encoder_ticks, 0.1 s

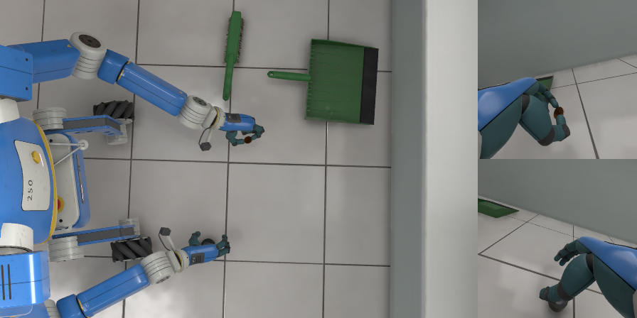R joints -11 25 -18 103 9 -38 52, 482 -204 83, 20 40 -89, 94 -33 7, 62, tips 15 8 125, 21 85 126, 4 85 125. L joints 25 22 -41 76 8 -36 70, 633 57 105, 17 -43 -89, -98 -18 -11, 10, tips 18 -29 107, 18 -64 108, 6 -45 64. Torso joints 14. Base. Camera 590 -174 1926, 0 10 -100, 99 -15 -1
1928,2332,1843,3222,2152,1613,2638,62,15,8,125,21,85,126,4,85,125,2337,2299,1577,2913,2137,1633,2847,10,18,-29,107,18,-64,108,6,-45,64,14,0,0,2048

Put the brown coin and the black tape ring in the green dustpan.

1901,2316,1863,3180,2129,1664,2644,62,15,8,125,21,85,126,4,85,125,2337,2298,1577,2913,2137,1633,2847,0,18,-32,105,19,-59,106,6,-45,64,14,0,0,2048
